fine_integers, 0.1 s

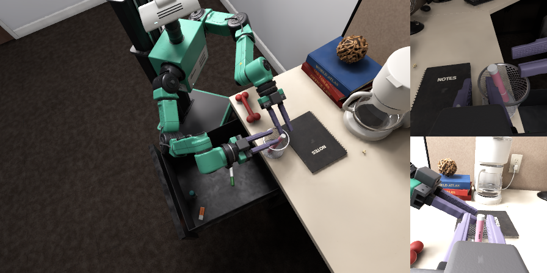R 554 -331 500, 69 69 -20, 70 -71 -3, 26. L 591 -273 465, 62 -60 -50, -69 -72 0, 23. Camera 558 -660 1184, -28 35 -89, 92 37 -15
55374,-33125,50010,-19582,-7810,-15832,2608,59080,-27292,46529,22587,-9109,13072,2311

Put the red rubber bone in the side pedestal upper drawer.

54451,-32790,52046,-20941,-6680,-14852,2608,57746,-24984,48633,22575,-9121,13069,2311
